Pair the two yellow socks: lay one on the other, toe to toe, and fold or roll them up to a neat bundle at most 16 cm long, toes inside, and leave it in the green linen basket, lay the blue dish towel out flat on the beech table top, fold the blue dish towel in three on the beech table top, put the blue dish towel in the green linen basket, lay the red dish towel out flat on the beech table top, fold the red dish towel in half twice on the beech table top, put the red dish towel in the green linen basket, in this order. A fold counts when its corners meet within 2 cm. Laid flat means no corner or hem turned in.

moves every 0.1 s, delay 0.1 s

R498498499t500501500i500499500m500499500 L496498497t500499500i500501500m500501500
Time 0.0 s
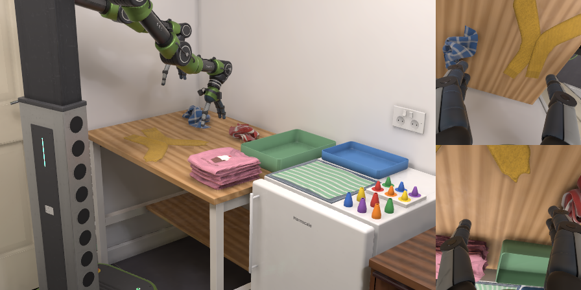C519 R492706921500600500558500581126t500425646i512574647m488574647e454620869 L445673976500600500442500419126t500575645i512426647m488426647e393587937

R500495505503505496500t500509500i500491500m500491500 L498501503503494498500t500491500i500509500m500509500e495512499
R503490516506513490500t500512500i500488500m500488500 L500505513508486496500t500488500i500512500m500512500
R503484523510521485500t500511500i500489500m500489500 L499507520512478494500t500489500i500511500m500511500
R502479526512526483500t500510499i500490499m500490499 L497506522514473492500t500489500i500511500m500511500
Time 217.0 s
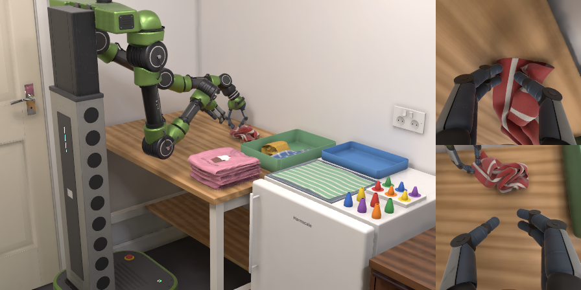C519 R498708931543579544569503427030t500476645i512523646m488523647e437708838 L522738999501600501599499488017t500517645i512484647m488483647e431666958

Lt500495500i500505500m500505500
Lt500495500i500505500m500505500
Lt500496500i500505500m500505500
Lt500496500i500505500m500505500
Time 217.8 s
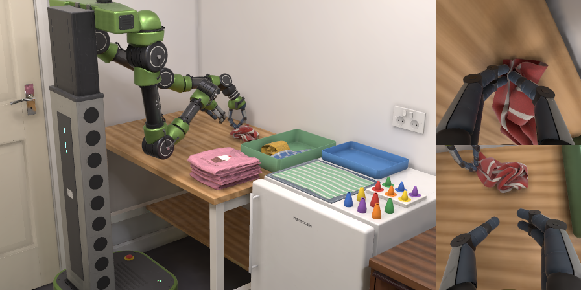C519 R498708931543579544569503427030t500476645i512523646m488523647e437708838 L522738999501600501599499488000t500508646i512494647m488493647e431666958

Li500506499m500506499
Lt500494497i500505497m500505497
Lt500481491i500514493m500513493
Lt500470483i500522487m500521487
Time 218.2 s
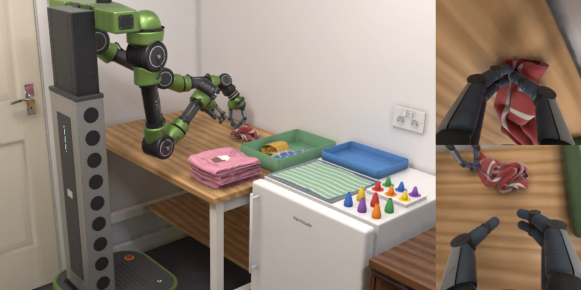C519 R498708931543579544569503427030t500476645i512523646m488523647e437709838 L522738999501600501599499488000t500509645i512496647m488496646e431666958

Lt500469480i500524485m500524486
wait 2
R500498500 L497502498
R500494500e501494501 L497498498e502491501
R500487500e501487501 L497492498e502484501
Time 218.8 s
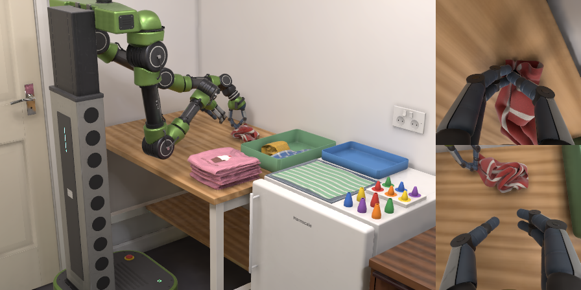C519 R498708932543579544569503427030t500476645i512523646m488523647e437708838 L522739999501600501599499488000t500506644i512497646m488497646e431666958

R499480500e500479500 L497483499e502476501
R498473499e501474501 L498473499e501472501
R498467499e502472502 L498465499e500471500
R499465499e503471504 L498463499e500471500
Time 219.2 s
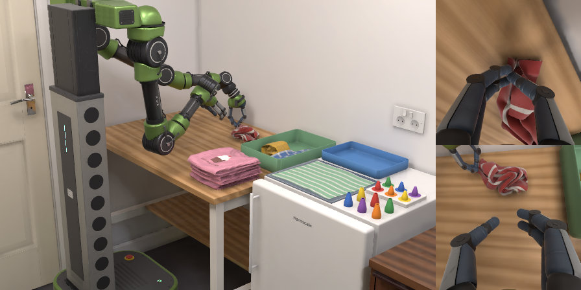C519 R498702932543579544569503427030t500476645i512523646m488523647e437701838 L522733999500600500599500488000t500506644i512497646m488497646e431659958

R500467499e503471503 L498465499e501470501
R500469500e502471502 L498469499e502469501
R499471500e501471501 L498470499e502468501
R499471500e501471501 L498471499e502467501
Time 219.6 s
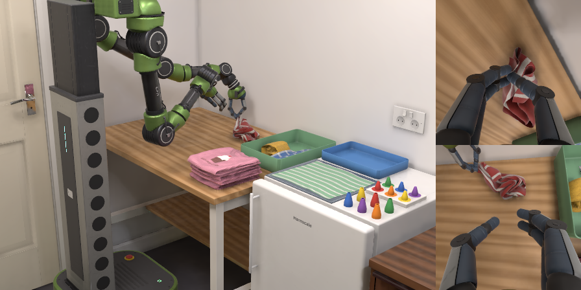C519 R498691932543579544569503427030t500476645i512523646m488523647e437691839 L522722999500600500599500488000t500506644i512497646m488497646e430650958

R499471499e501471501 L498470499e502467501
R499471499e501471501 L498470499e502467502
R499471499e501471501 L498470499e502467502
R499471499e501471501 L499470499e502467501
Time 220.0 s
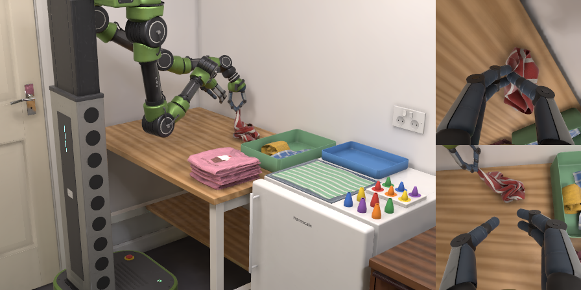C519 R498682932543579544569503427030t500476645i512523646m488523647e437682839 L521713999500600500599500488000t500506644i512497646m488497646e430640958

R499470499e501471501 L499470499e502467501
R499470499e501471501 L499470499e502467501
R499471500e501471501 L498470499e502467501
R499472500e501471501 L498471499e502466502
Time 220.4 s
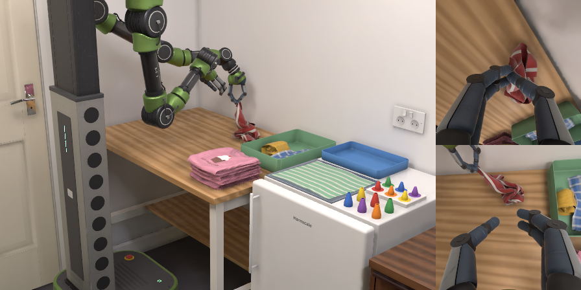C519 R498672931543579544569503427030t500476645i512523646m488523647e437673839 L522704999500600500599500488000t500506644i512497646m488497646e430631958

R499475500e499471499 L498474499e503465502
R499480499e499475499 L498480499e504468502
L498487499e504477502
R499494499 Le503487502
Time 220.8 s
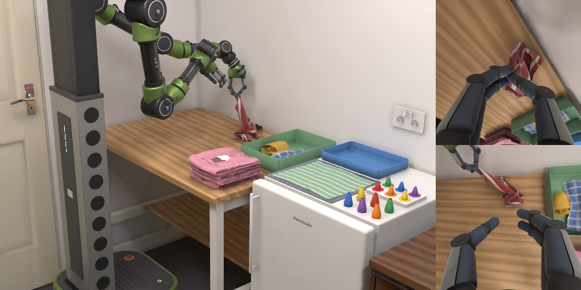C519 R498665932543579544569503427030t500476645i512523646m488523647e437664838 L521696999500600500599500488000t500506644i512497646m488497646e431622958

hold
hold
hold
hold
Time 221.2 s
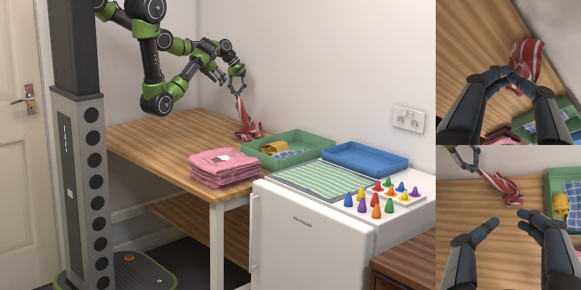C519 R498664932543579544569503427030t500476645i512523646m488523647e436664838 L521696999500600500599500488000t500506644i512497646m488497646e431621958

B496500500
B483500500
B468500500
B457500500
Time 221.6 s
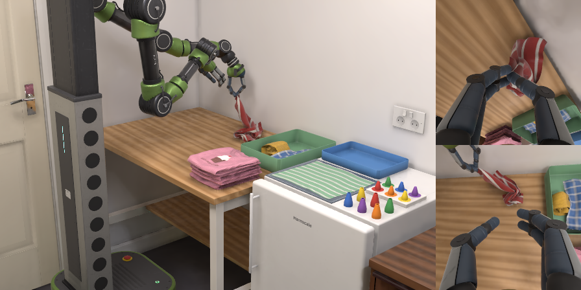C519 R494665929542579544569503427030t500476645i512523646m488523647e431664833 L518697996499600500599500488000t500506644i512497646m488497646e425622953

B455500500
B462500499
B476500499
hold
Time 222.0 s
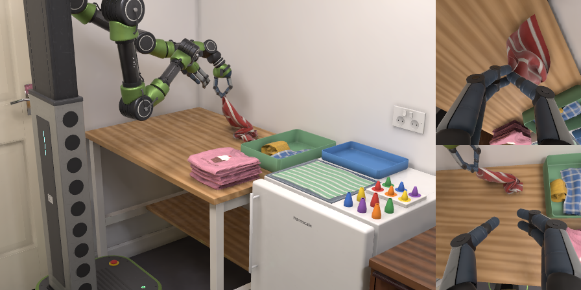C519 R477663915544578544568503427030t500476645i512523646m488523647e418664824 L501694983501600501599499487000t500506644i512497646m488497646e413621944

hold
hold
hold
hold
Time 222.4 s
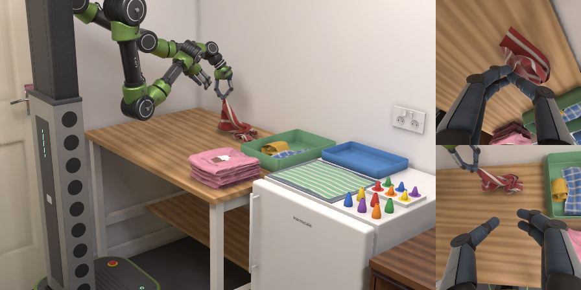C519 R482665919543579543568503427030t500476645i512523646m488523647e419664824 L505697986499600500599501487000t500506644i512497646m488497646e413621944

hold
hold
hold
hold
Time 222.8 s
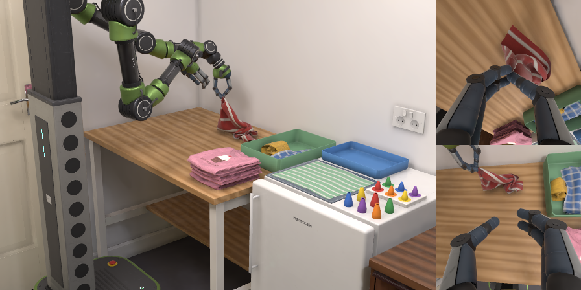C519 R479664917543579544568503427030t500476645i512523646m488523647e418664824 L503695984500600501599500487000t500506644i512497646m488497646e413621944

hold
hold
hold
hold
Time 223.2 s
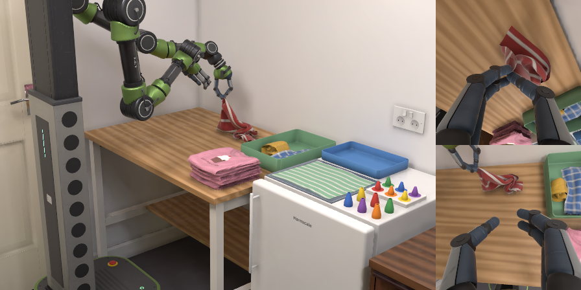C519 R480664918543579544568503427030t500476645i512523646m488523647e418664824 L504696985500600500599500487000t500506644i512497646m488497646e413621944

hold
hold
hold
R501503495t500502500i500498500m500498500 L495493495503503497500
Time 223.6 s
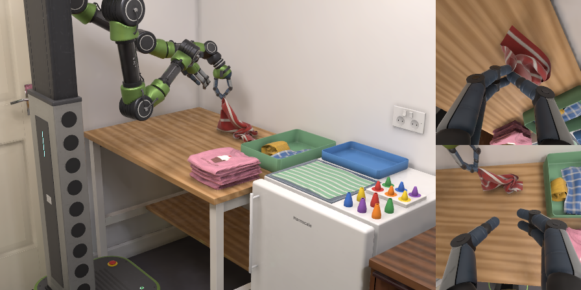C519 R480664917543579544568503427029t500476645i512523646m488523647e418664824 L504695985500600500599500487000t500506644i512497646m488497646e413621944

R502506490t500504499i500497499m500496499 L490485490506507493500
R502508485500501500500t500502500i500499500m500498500 L485480485508510491500
R503509482t500506498i500496499m500495499 L482475482510513488500
R505512478499502500500t500501500i500499500m500499500 L479469478512516486500
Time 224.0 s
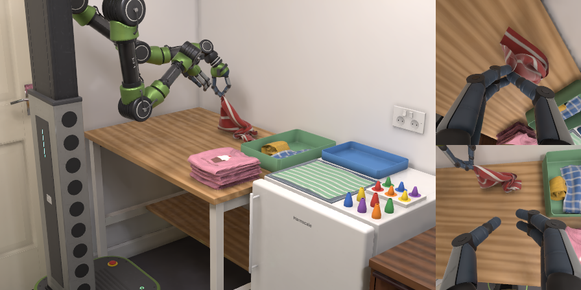C519 R481666914543579544568503427024t500479645i512521646m488520646e416664821 L501690982509599508597492478000t500506644i512497646m488497646e403636938

R506515476t500499501i500500501m500501501 L476465475514518483500
R507517474m500502501 L475463473515520482500
R507518473499502500500 L474462471516520482500
R507518472 L475461469517521482500
